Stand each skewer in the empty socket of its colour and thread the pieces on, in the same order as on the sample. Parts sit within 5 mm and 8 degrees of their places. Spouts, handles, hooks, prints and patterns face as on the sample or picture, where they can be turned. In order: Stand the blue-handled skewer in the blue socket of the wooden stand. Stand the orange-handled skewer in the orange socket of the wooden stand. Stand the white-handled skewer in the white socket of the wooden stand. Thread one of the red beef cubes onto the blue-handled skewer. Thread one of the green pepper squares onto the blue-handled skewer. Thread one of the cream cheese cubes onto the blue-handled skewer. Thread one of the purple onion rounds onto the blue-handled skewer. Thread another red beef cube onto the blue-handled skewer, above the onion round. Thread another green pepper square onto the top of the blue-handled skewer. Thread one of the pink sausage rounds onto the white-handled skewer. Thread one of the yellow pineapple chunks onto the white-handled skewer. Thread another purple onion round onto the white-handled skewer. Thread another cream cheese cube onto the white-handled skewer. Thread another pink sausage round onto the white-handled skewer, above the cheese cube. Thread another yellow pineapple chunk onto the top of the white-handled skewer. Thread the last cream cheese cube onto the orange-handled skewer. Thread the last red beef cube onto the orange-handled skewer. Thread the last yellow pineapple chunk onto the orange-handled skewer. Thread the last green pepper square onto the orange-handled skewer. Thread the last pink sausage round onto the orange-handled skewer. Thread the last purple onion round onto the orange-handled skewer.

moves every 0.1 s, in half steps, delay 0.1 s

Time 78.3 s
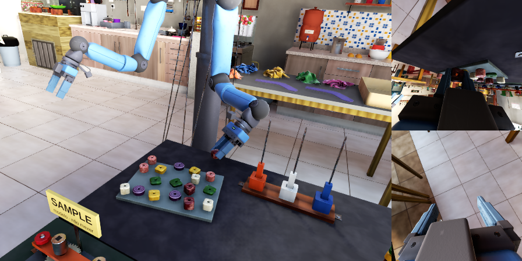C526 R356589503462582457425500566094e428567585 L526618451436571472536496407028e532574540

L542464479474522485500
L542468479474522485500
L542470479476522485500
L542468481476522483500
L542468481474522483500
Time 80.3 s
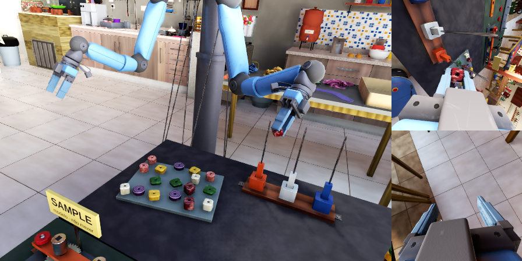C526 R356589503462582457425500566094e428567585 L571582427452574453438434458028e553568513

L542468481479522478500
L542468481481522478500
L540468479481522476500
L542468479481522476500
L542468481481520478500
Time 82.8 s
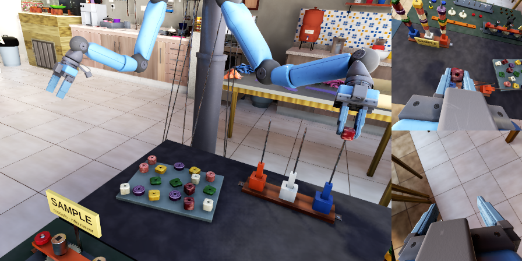C526 R356589503462582457425500566094e428567585 L604567396469571436410500544028e573549492

L500584502
L502594500
L502600500
L500598500
L500590502
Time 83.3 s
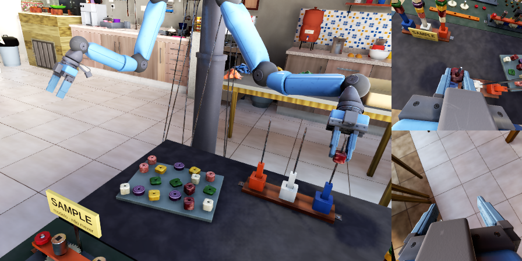C526 R356589503462582457425500566094e428567585 L605587397468570436410500545028e571551494

L500578502
L500558502
L500540500
L500522500
hold
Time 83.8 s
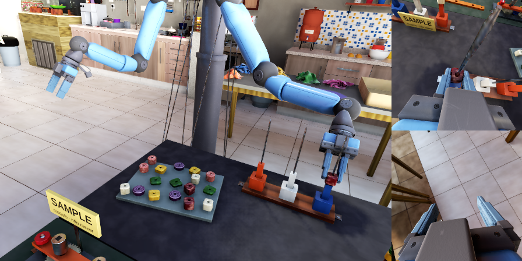C526 R356589503462582457425500566094e428567585 L604604397468570436410500544028e571551494

hold
hold
L502508500502500500518
hold
hold
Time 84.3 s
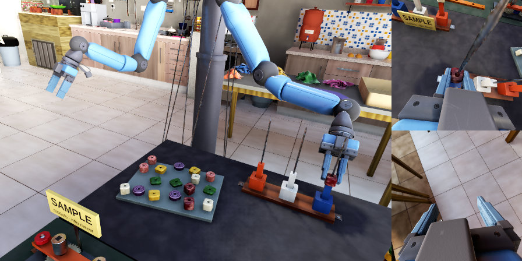C526 R356589503462582457425500566094e428567585 L604604397469570436410500545028e572551494

hold
L500506500
hold
L501496504
L506494515
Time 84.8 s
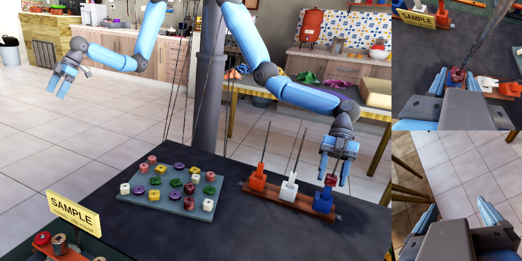C526 R356589502462582457425500566094e428567585 L605606397469571437410500544046e572551494

L512492531
L515486551
L504482564
L472480564502502500500
L434482555
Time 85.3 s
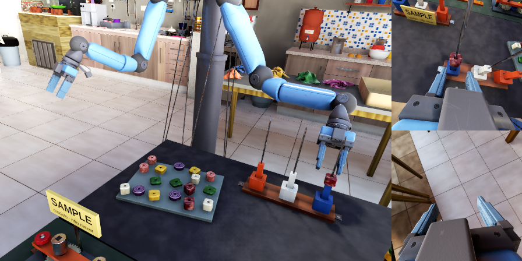C526 R356589503462582457425500566094e428567585 L606602409469571437410500544046e569557501

L413484547502502500500
L405484544502502500500
L405484544504504498500
L405484546
L405484544502502500500
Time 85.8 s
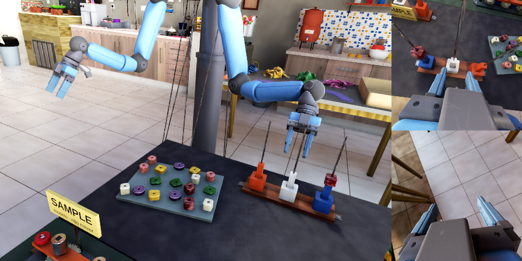C526 R356589503462582457425500566094e428567585 L583597422469573440411501546046e552569517

L402486541504502499500
L399494531
L397504517502504500500
L399516497
L404526478502502500500
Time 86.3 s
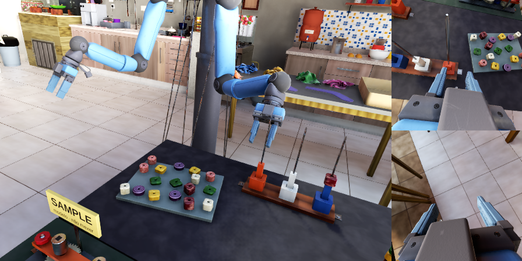C526 R356589503462582457425500566094e428567585 L556596431469575442412501548046e537573531

L414538461
L421544450502502502500
L426546443
L428546443
L428546445500500500500
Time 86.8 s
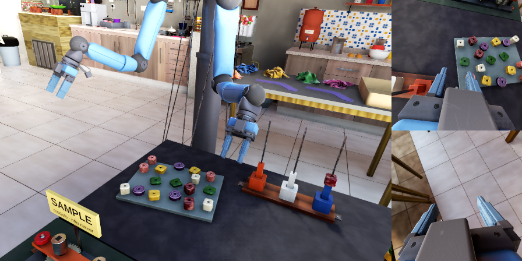C526 R356589503462582457425500566094e428567585 L533607419468576444413500549046e535573530

L435542448
L451532460500502500500
L468520472
L486508486500500500500
L496502497
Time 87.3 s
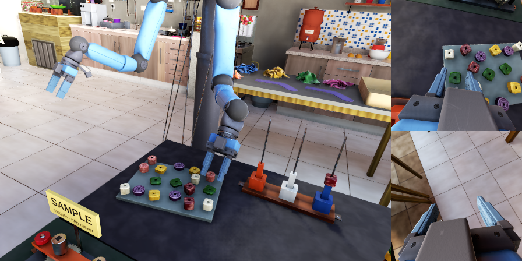C526 R356589503462582457425500566094e428567585 L519616408468577444413500549046e533572521

hold
hold
L502514500
L502530498
L500540498
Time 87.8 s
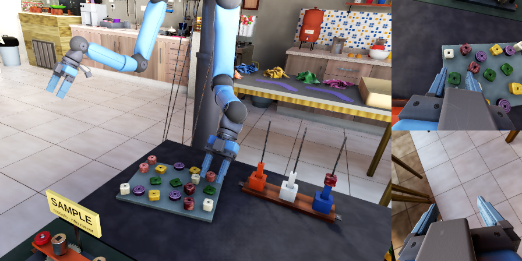C526 R356589503462582457425500566094e428567585 L519619408468577444413500549046e533572521

L500542500
L500534502
L500524502
L500512500
hold
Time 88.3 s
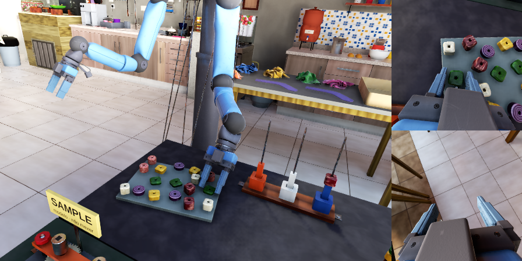C526 R356589503462582457425500566094e428567585 L519628408468577444413500549046e533572520

hold
L500498500500500498485
hold
L500500502500500500500
hold
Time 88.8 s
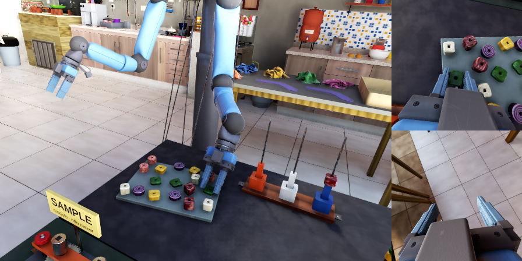C526 R356589503462582457425500566094e428567585 L519628408469577444413500549035e533572520

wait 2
L500500500500500500497
L500498500
L500482500
L500460500
L502430500
L504406498
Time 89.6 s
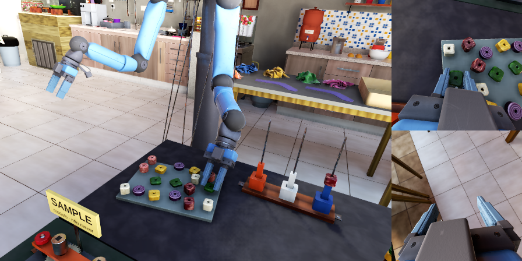C526 R356589503462582457425500566094e428567585 L519623408469577444413500549034e533572521

L513396494
L523396489
L534398484
L546404478
L557412473500498500500
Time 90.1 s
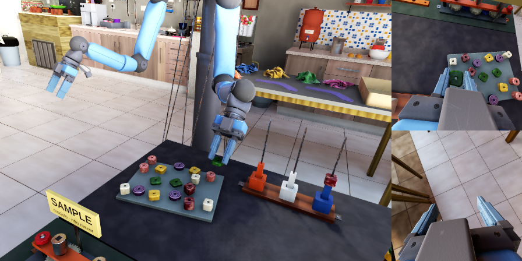C526 R356589503462582457425500566094e428567585 L523596406469577444413500549034e534571516

L565418470
L571420469
L573424469
L579430472500498500500
L586438477
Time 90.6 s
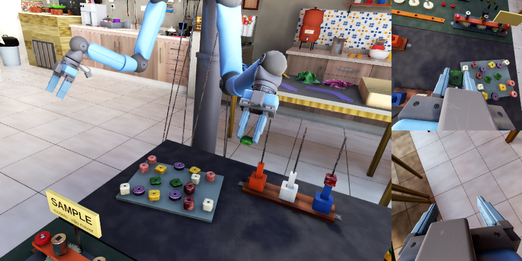C526 R356589503462582457425500566094e428567585 L541574397469577443412500548034e542564500

L597452484500498500500
L604466491
L607480500500498500500
L610492506500496500500
L610498508
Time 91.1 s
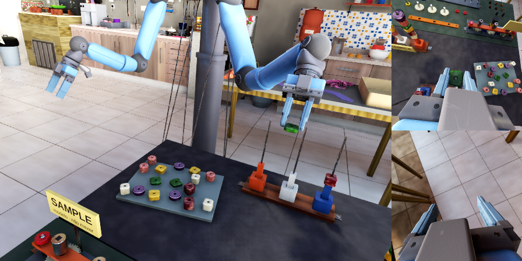C526 R356589503462582457425500566094e428567585 L568562393470577443412500547034e556556490

L608498508
L606500509500498498500
L600500507
L577500506500498500500
L551500506
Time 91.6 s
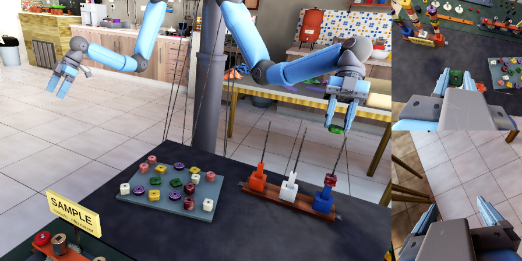C526 R356589503462582457425500566094e428567585 L597562395471577443411500545034e570548488

L525500503
hold
hold
hold
hold
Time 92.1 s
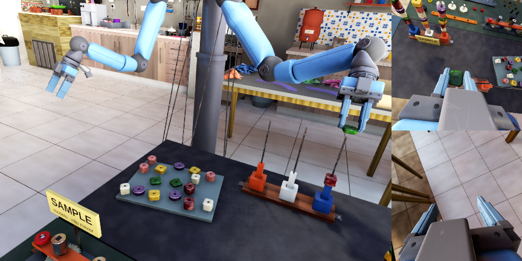C526 R356589503462582457425500566094e428567585 L604562396471577443411500545034e574545488

hold
L500510500
L498520500
L498524500
L498526498
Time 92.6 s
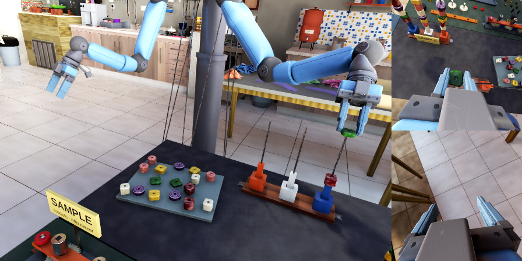C526 R356589503462582457425500566094e428567585 L604565396471577443411500545034e574546488

L500534500
L500548502
L500566502
L500582500
L500588500
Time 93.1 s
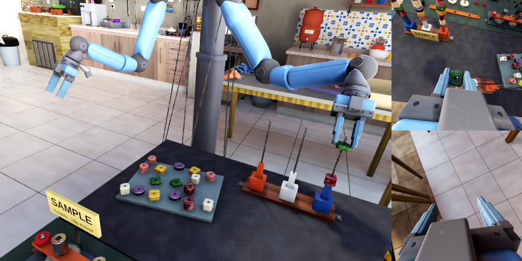C526 R356589503462582457425500566094e428567585 L604576396471576442411500545034e572548490

L500588500
L500578500
L500566500
L500550500
L500534502
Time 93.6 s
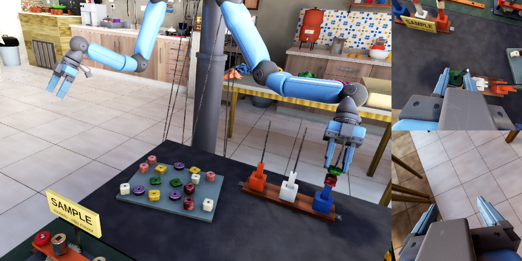C526 R356589503462582457425500566094e428567585 L604595396471576442411500545034e571550492

L500520500
L500510500
hold
hold
L500508500502500500511
hold
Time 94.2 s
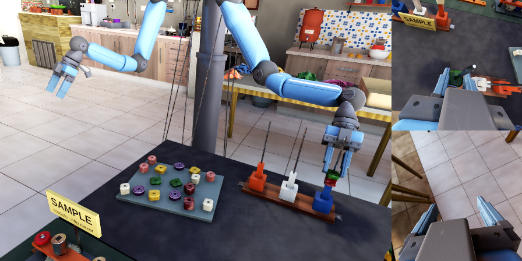C526 R356589503462582457425500566094e428567585 L604598396471576442411500545034e571550492

hold
hold
L505496507
L511490523
L514488543500500500497
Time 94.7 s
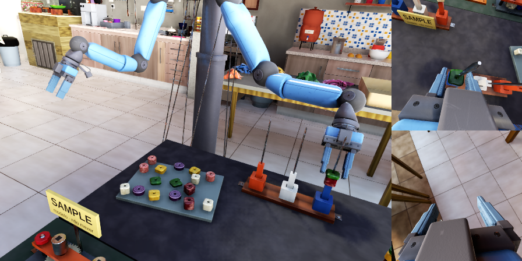C526 R356589503462582457425500566094e428567585 L604599397471577443411500545045e571550492

L512488561500498500500
L490492566
L453502558500496500500
L424510550500494500500
L409514546500494502497
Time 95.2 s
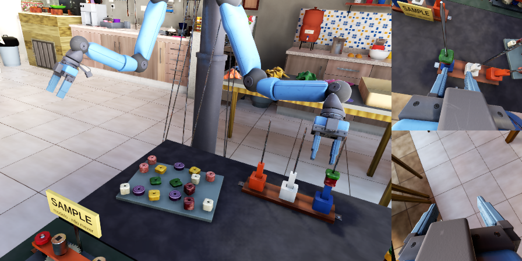C526 R356589503462582457425500566094e428567585 L600597412473577442409501542042e565560504

L407514544500494502500
L407514544500494500500
L407514544500492500500
L407514546500492500500
L405516542500494502500
